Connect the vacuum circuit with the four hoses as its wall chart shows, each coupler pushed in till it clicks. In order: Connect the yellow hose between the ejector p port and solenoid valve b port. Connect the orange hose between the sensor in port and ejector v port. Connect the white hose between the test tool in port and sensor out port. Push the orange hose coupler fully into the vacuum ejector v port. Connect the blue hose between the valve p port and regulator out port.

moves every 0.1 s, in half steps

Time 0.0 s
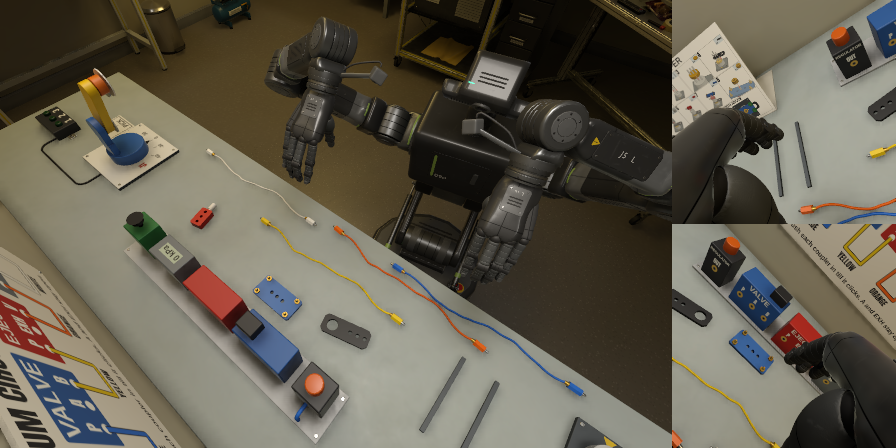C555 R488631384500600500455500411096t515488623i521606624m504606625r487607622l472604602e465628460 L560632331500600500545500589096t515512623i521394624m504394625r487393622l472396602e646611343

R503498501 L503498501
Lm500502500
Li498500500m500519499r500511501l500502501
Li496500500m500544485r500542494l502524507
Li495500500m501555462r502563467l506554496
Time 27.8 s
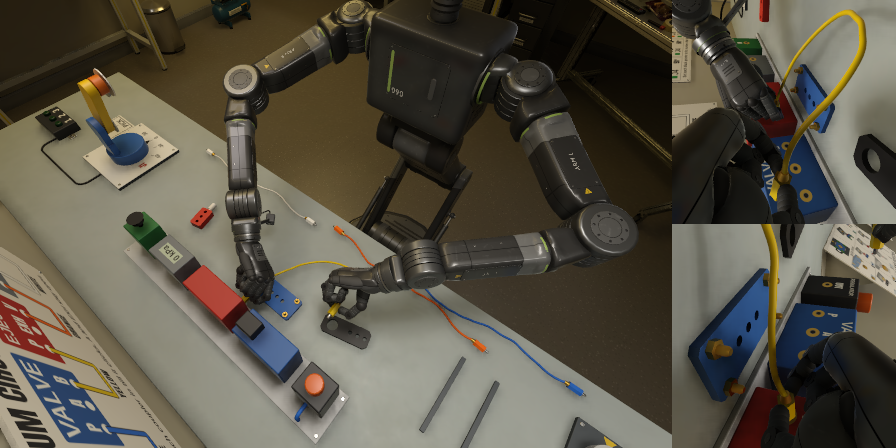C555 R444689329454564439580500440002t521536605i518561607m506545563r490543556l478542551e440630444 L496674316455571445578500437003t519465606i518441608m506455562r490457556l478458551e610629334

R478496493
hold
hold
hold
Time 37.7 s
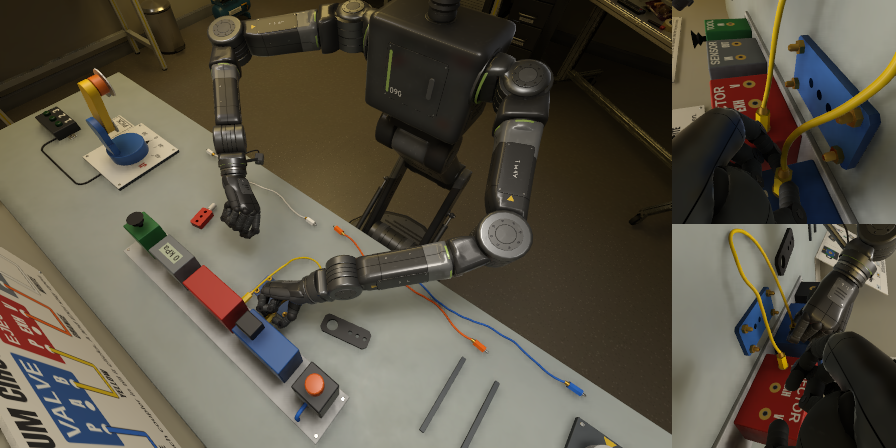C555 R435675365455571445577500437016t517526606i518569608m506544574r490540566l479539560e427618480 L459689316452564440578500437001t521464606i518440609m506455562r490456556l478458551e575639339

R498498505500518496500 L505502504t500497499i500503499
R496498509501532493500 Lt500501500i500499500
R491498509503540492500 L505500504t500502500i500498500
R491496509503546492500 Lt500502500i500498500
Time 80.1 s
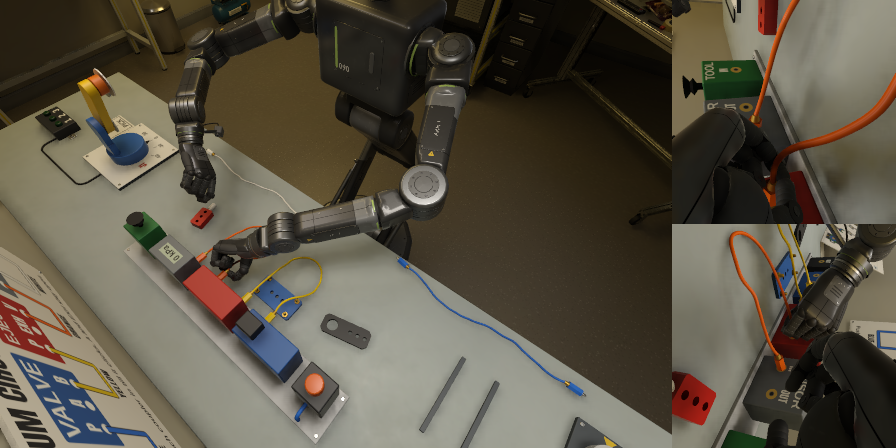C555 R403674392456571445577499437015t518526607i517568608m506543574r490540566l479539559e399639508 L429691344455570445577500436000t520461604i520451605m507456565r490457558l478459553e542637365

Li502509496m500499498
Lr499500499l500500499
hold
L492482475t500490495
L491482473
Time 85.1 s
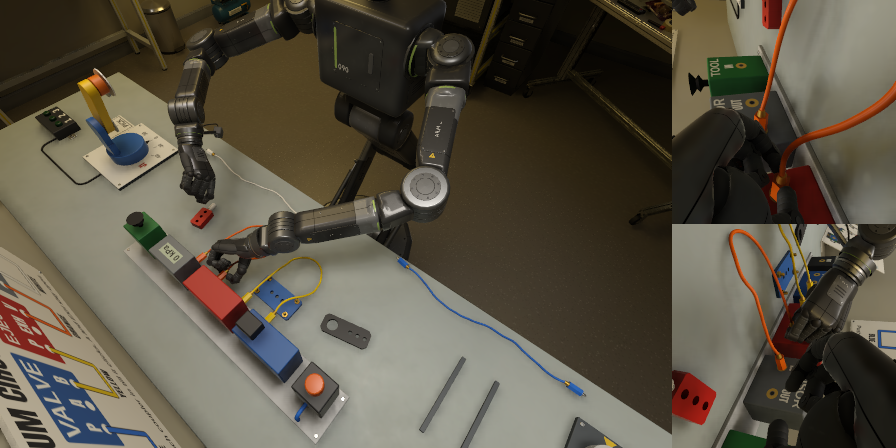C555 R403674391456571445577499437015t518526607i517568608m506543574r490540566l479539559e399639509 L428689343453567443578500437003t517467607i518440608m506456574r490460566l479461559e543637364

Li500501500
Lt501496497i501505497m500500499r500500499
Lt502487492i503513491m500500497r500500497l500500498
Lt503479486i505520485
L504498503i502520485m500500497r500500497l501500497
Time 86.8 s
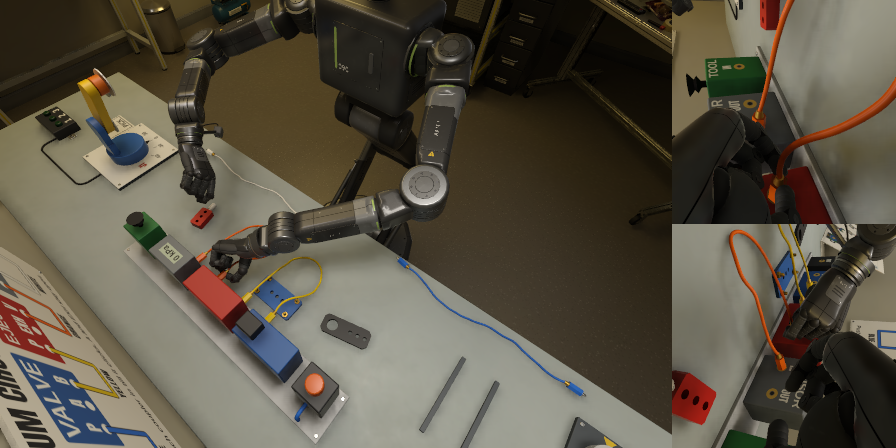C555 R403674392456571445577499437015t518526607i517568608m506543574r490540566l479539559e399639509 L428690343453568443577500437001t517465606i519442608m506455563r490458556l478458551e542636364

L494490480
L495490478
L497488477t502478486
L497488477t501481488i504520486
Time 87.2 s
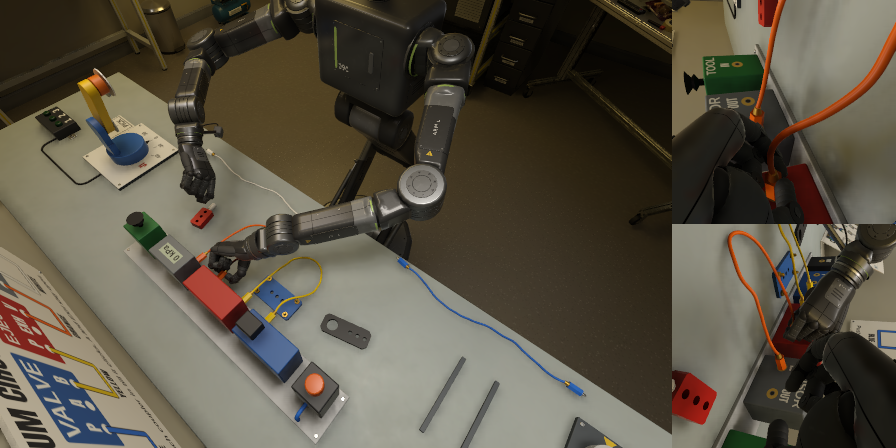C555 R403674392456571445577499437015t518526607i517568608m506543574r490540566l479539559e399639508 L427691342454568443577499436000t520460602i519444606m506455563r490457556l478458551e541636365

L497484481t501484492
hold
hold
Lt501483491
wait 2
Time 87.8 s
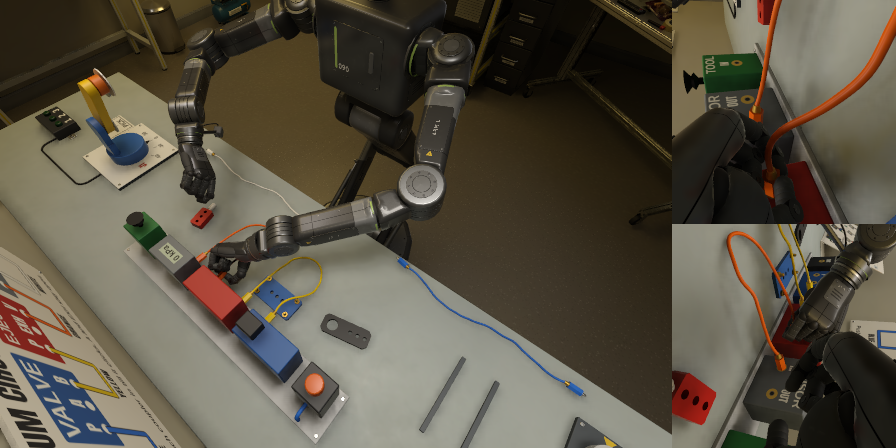C555 R403674392456571445577499437015t518526607i517568608m506543574r490540566l479539559e399639508 L427691341453568443577499436000t520460602i520444606m506455563r490457556l478458551e541636365

L499486489
L502488495
L504490500
L506494503
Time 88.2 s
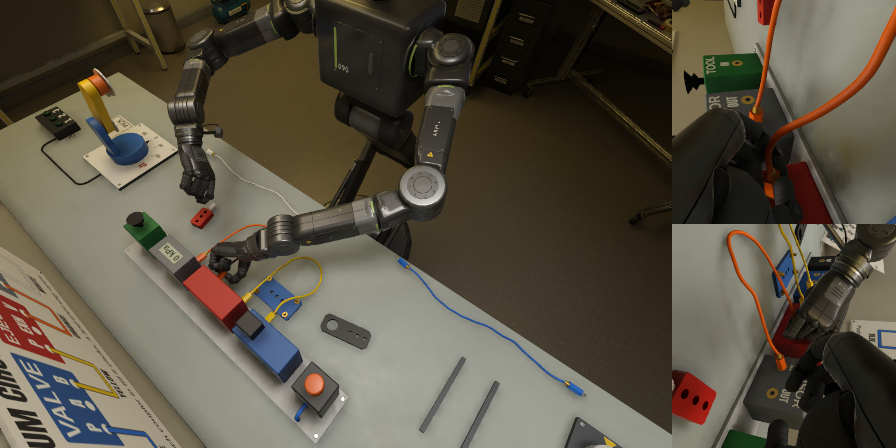C555 R403674391456571445577499437015t518526607i517568608m506543574r490540566l479539559e399639508 L428691342453567443577500437000t520460602i520444606m506455563r490457556l478458551e542636365

L508494507
L507496510
Lt502485491i504519487
L506496508t502484490
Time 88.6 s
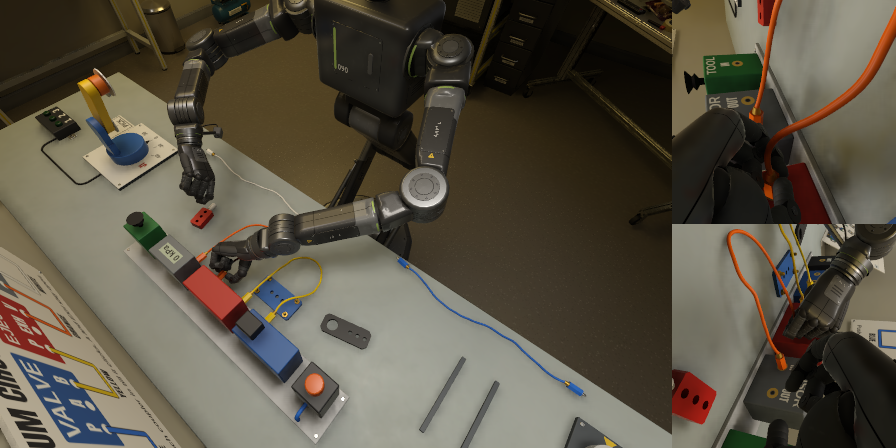C555 R402675391456571445577499437015t518526607i517568608m506543574r490540566l479539559e399639509 L428691342453567442578500437000t518460603i519444607m506455563r490457556l478458551e543636364

Lt502483489i504520485
Lt503481488i505522484
hold
L504496503
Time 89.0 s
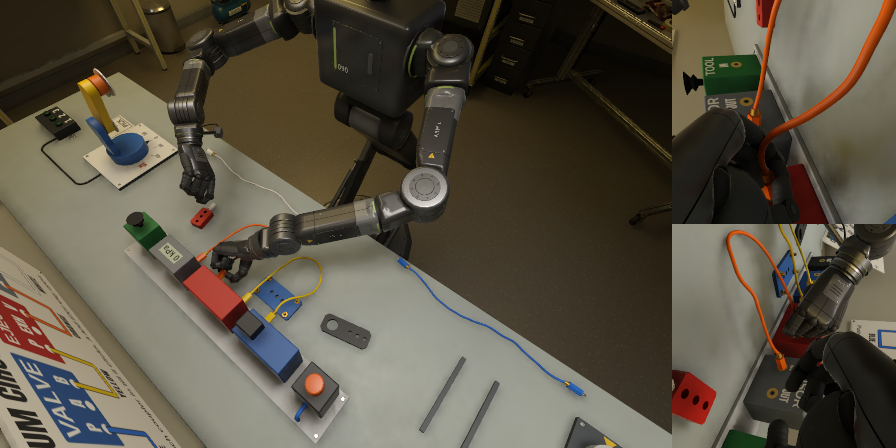C555 R403674391456571445577499437015t518526607i517568608m506543574r490540566l479539559e399639509 L429691342454567442578500437000t518458603i520449606m506455563r490457556l478458551e543637364

Lt503481488i504518487
Lt503481487i504519486
Lt503480487
R501498502500502500500 Lt503482487i504518486
R499498503500510500500 L502494504t502491495i502507494m500500502r500500503l500501501
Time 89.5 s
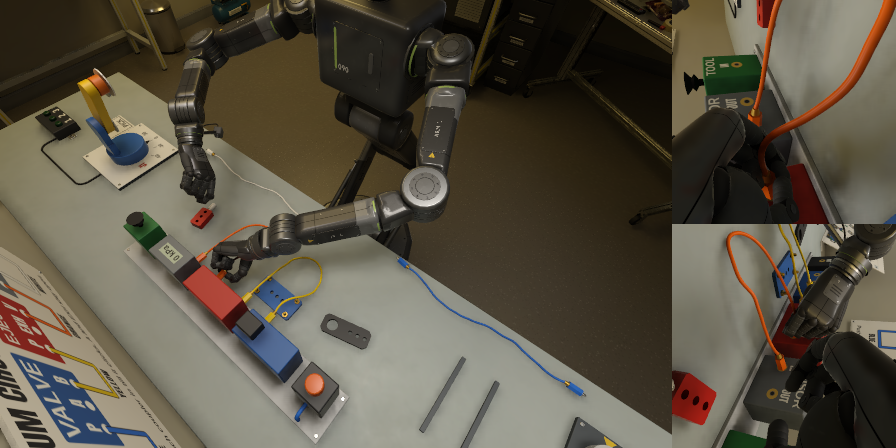C555 R403674391456571445577499437015t518526607i517568608m506543574r490540566l479539559e399639509 L429691342453567442578500437000t518458605i520449607m506455563r490457556l478458551e543637364

R496496505501520497500 L502492504t500508500i499490499m500501507r500502507l501502506
R493496508502530495500 Lt499516502i498482501r500502506l501502505
R489496510503538492500 Lt499517502i498481501m500501506
R488496511503542492500 Lt499511502i498485500m500500505r500500502l500500502
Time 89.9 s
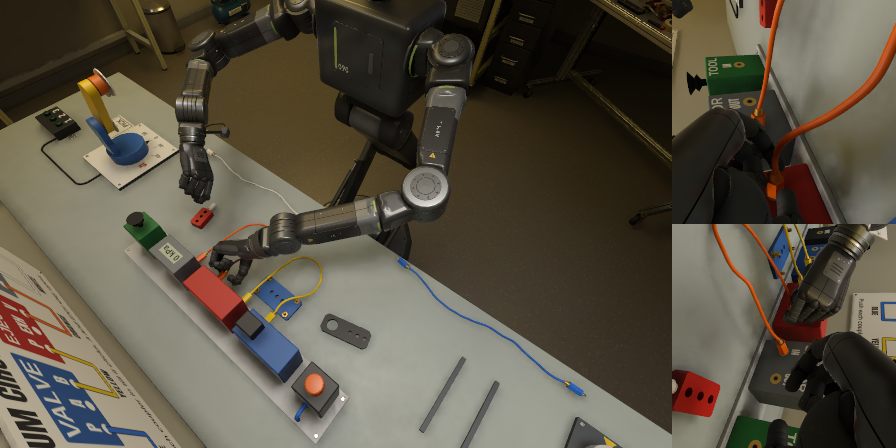C555 R401674393450572452568498426015t518526607i517568608m506543574r490540566l479539559e400640509 L428690342453567442578500437007t517468605i518437607m506456569r490459562l478460556e543636364

R487498509502542490500 Li499495500m500500505r500500502
R487498509503542492500 L503500501i500501500l500500502
R487498509503542492500 Lr500500502
R486494507501542493500 Lt500499500i500503500l501500502
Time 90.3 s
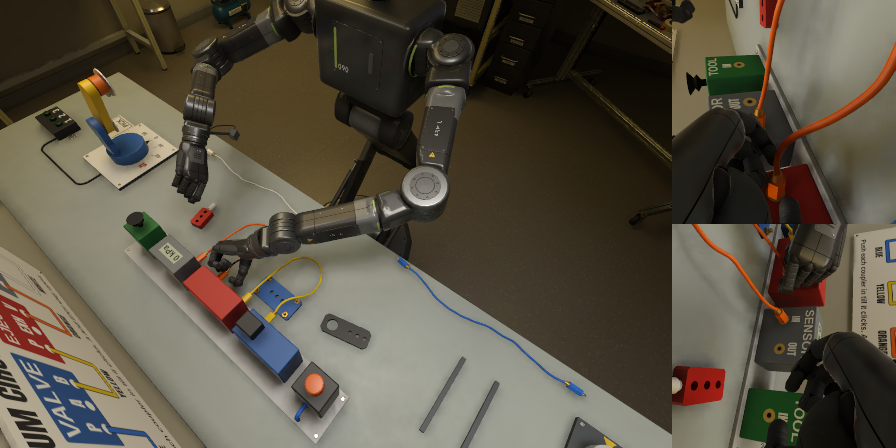C555 R398675395443577471542496409015t518526607i517568608m506543574r490540566l479539559e402645507 L428690343453567442578500437017t517476607i517430607m506456574r490459564l478460558e543636364

R487496509501542493500 L503496501
R487496509503542492500 Lr500501501
R487496509503542492500 L503488501l500501501
R484496508503542492500 L505470506
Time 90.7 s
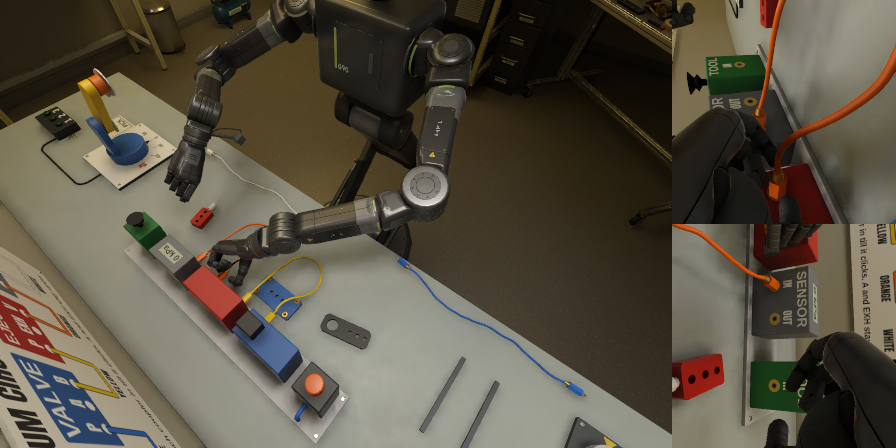C555 R394674397442580488514495401015t518526607i517568608m506543574r490540566l479539559e404648503 L428690343453567443578500437015t517474607i517431608m506456574r490459566l479461560e543636364

R484498508503542492500 L513450507500496500500
R485498510503542492500 L524440508503490501500
R487496509503540492500 L538446503506478499500
R484496508503540492500 L548466497511462499500
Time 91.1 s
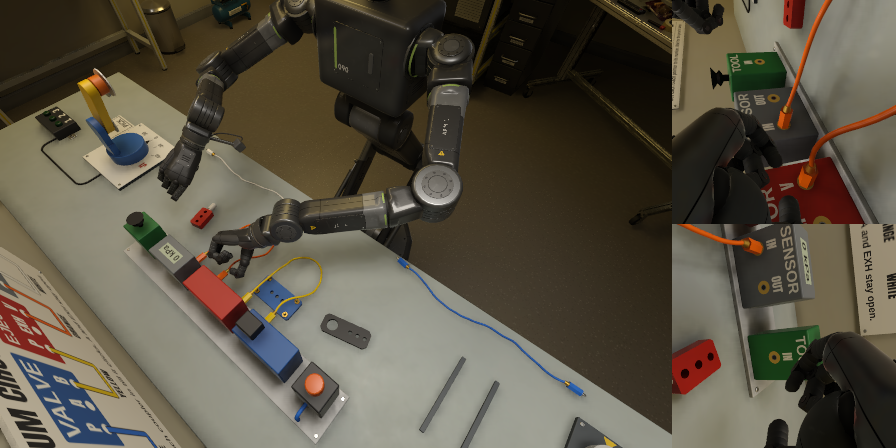C555 R391675400446584504487497401015t518526607i517568608m506543574r490540566l479539559e406650497 L432680343457568441581501442015t517474607i517431608m506456574r490460566l478461560e548633362

R484496508503540494500 L554482490513450500500
R488496506502534495500 L557490484513444500500
R490496507502528495500 L561488482513442500500
R492498506501520497500 L562486481513442500500
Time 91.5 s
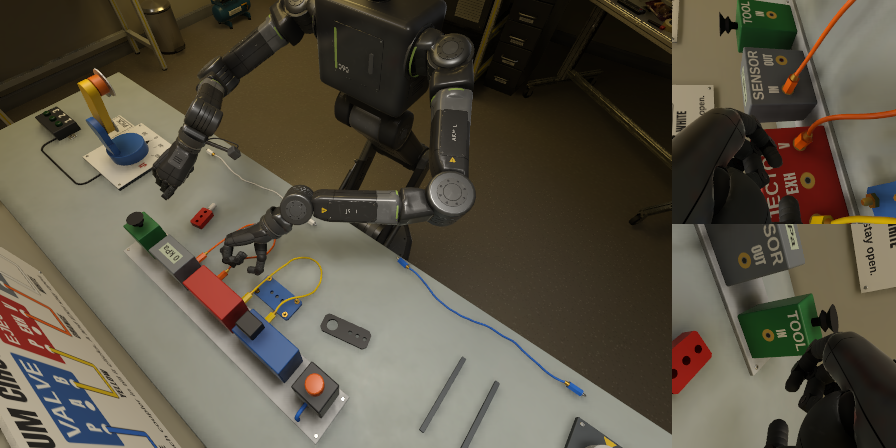C555 R389674401452586517464499407015t518526607i517568608m506543574r490540566l479539559e407651491 L444678340479574436596504473015t517474607i517431608m506456574r490460566l478461560e555639363

R496498505501512497500 L563488483513442500500
R499498503500506500500 L561490484513442500500
L563490483513442500500
L561490482515444499500
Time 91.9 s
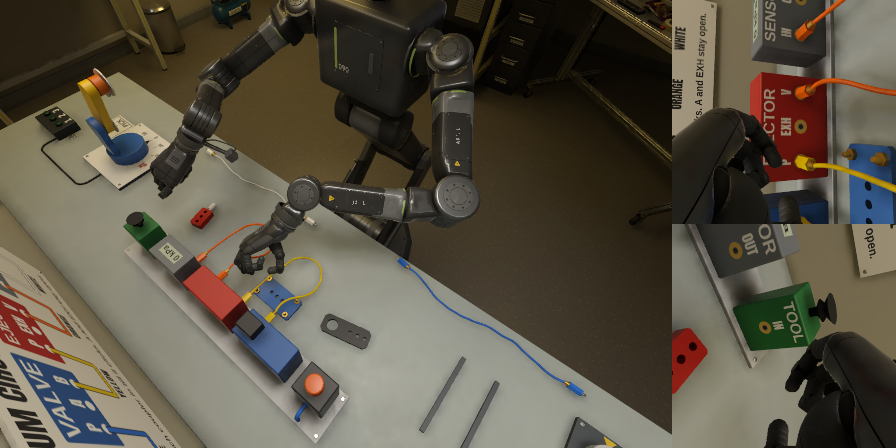C555 R388674402454586521459500409015t518526607i517568608m506543574r490540566l479539559e408651490 L456676337502580440599506511015t517474607i517431608m506456574r490460566l478461560e557642364

L562490481515444499500e499496498
L562490481515442499500
L558490481512446498500
L546492485511456499500
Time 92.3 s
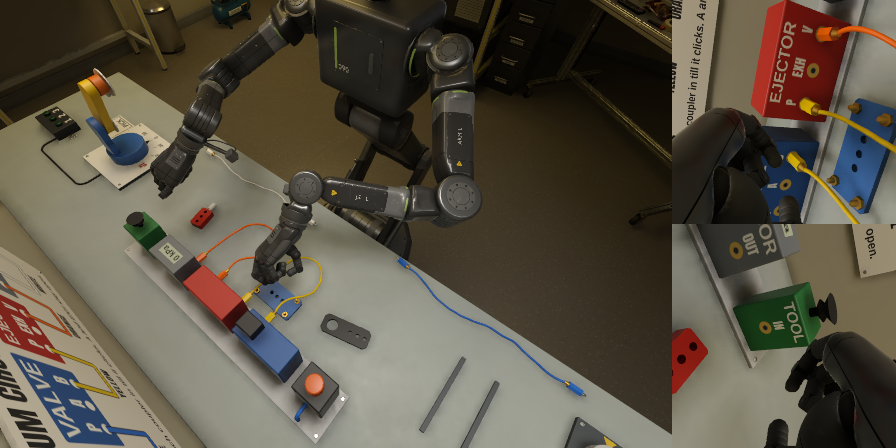C555 R388674402454586521459500409015t518526607i517568608m506543574r490540566l479539559e408651490 L469675333523585453588503547015t517474607i517431608m506456574r490460566l478461560e558642364

L534494491508470498500
hold
L507498501
hold
L501498502500500500500
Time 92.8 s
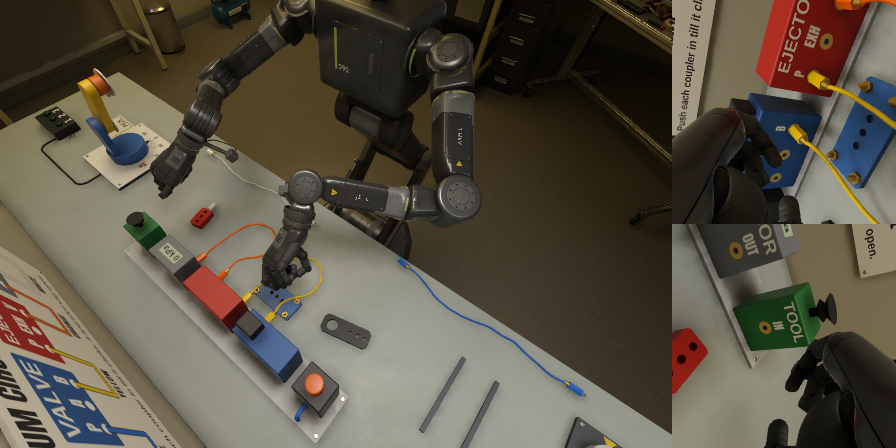C555 R388674402454586521459500409015t518526607i517568608m506543574r490540566l479539559e408651490 L474674332529586459581500558015t517474607i517431608m506456574r490460566l478461560e558642364

hold
B496497500
B487491500
B476484500
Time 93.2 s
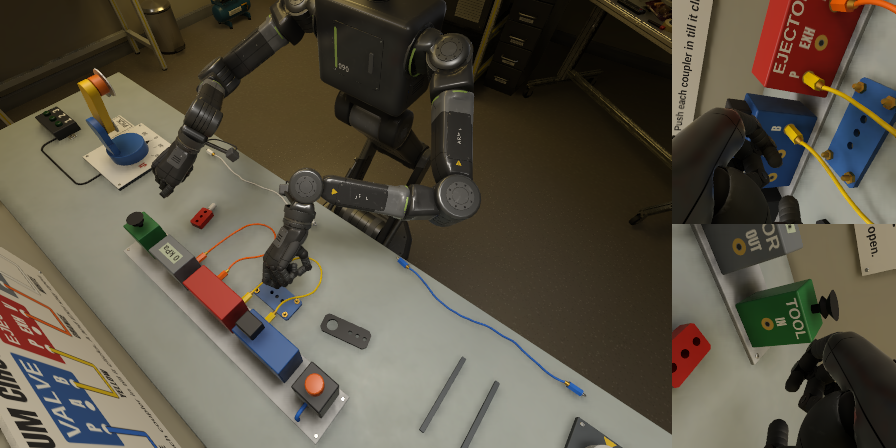C555 R388675405454586521459500409015t518526607i517568608m506543574r490540566l479539559e408651492 L474675335529587460581500558015t517474607i517431608m506456574r490460566l478461560e558642367

B465477500
B456471500
B450467500
B447465500
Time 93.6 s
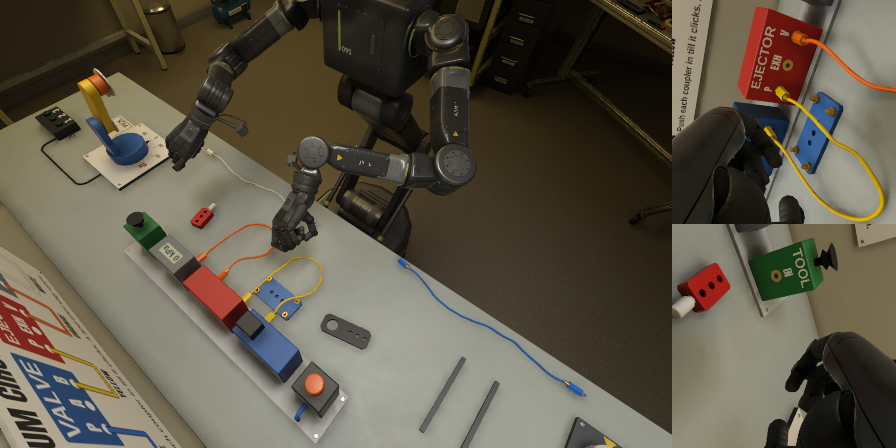C555 R390674425454586520459499409015t518526607i517568608m506543574r490540566l479539559e410651513 L476674356529587459581500558015t517474607i517431608m506456574r490460566l478461560e560642387

R500500496 B445464500
B447466500
B452469500
B457472500
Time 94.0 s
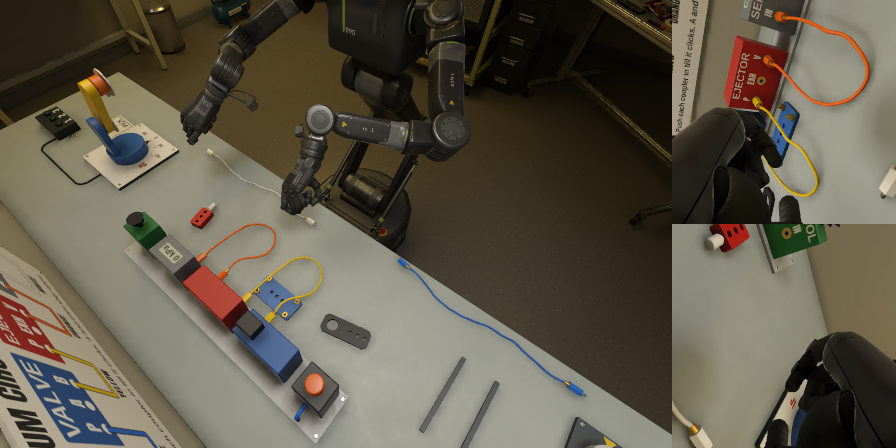C555 R394674454454586520459499409015t518526607i517568608m506543574r490540566l479539559e413651539 L479674384529586459581500558015t517474607i517431608m506456574r490460566l478461560e563642413

B466477500
B476484500
B487492500
hold
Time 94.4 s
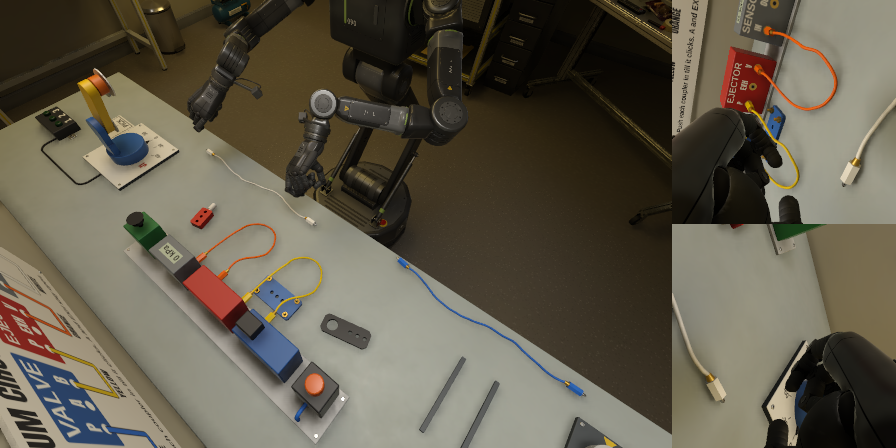C555 R395674465454586520459499409015t518526607i517568608m506543574r490540566l479539559e415651552 L480674396529586459581501558015t517474607i517431608m506456574r490460566l478461560e564642426

hold
hold
hold
hold
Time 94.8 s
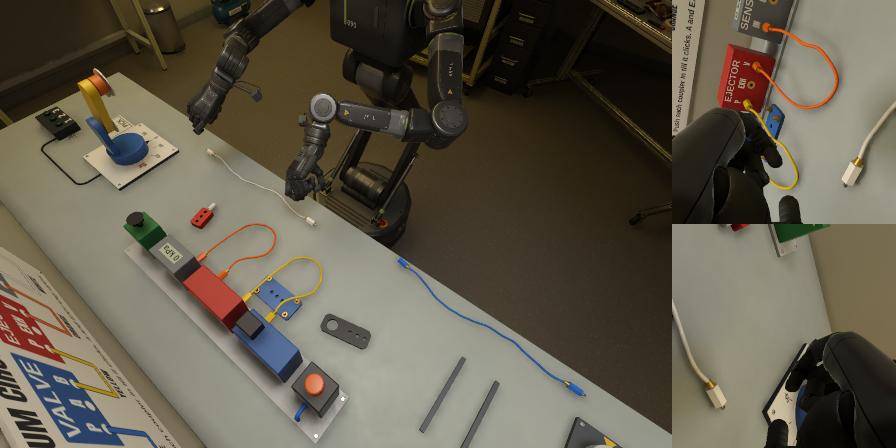C555 R395675463454586521459500409015t518526607i517568608m506543574r490540566l479539559e415651551 L480675394529587459581500558015t517474607i517431608m506456574r490460566l478461560e564642426

hold
hold
hold
hold
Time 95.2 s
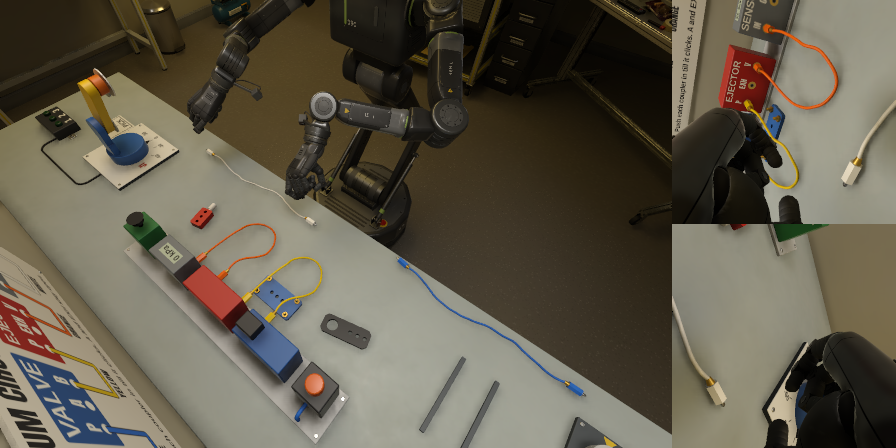C555 R395674464454586521459500409015t518526607i517568608m506543574r490540566l479539559e415651552 L480674394529587459581500558015t517474607i517431608m506456574r490460566l478461560e564642426

hold
hold
R500508500503504505500i500499500 L500508500495496496500
R498522496506510508500t500503499i501497499m500500499r500500499l500500499 L498522496494490492500t500497499i500503499m500500499r500500499l501499499
R497540490512516514500t499500500i500499500m499500500r500501500l501500500 L493540495488484486500t500499500i500502500m500501500r501500500
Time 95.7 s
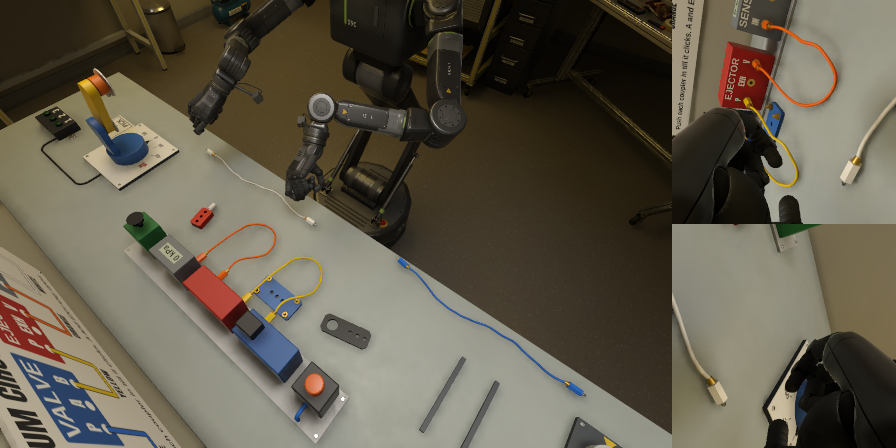C555 R395676464452585523456500410014t518526606i517567608m506543574r490540566l478539559e415651550 L480676394532585458580499560014t517474606i517432607m506456574r490460566l479461560e562643426

R494550488515520519500t500501500m500500501 L492552493484478481500t501496499i501504499m500500499r500500499
R494556488516522523500m500500501l500500501 L492558493480476479500t500501500i500500501m500500501r500500501
R494556488516522523500 L492556493480476479500t500501500
R496554488516520523500 L493554495481478481500
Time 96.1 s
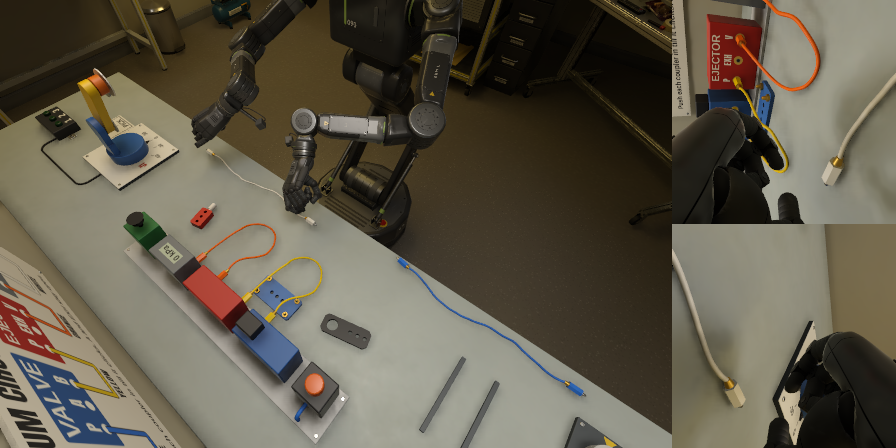C555 R393685462447576537446503416013t517527606i517567608m506543574r490541566l479539560e421654541 L479685392547577456571497570012t517472606i518434608m506457574r490460566l479460559e552647430

R497552490514518522500 L495550496482482482500
R500550496511510517500r500499500 L498550496485490485500
R500548500508504511500 L500548500489496488500
R501536502505500506500 L501538502
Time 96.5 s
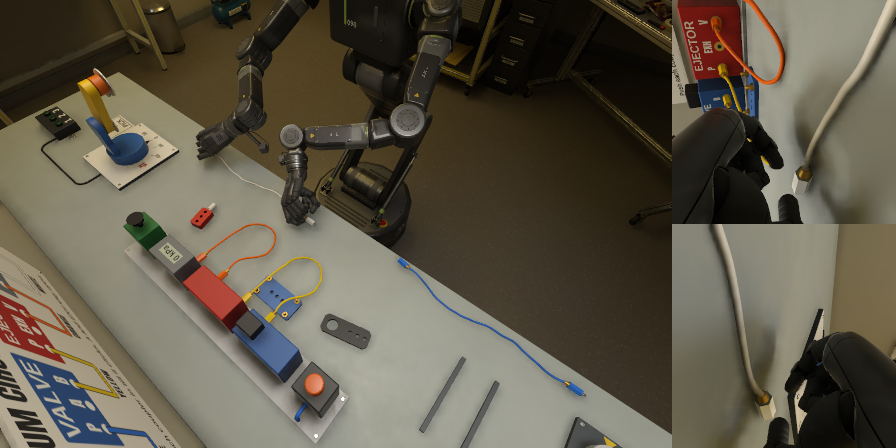C555 R392696460442565549437503422013t517527606i517567608m506543574r490540566l478539560e427657534 L479696391560565453563497578013t517473606i517433608m506457575r490460566l479460559e543651435

R501526502 L502528504
R503520501 L500518500
R503516501 L501516502
R501512502 L499512503500500500500i500499500
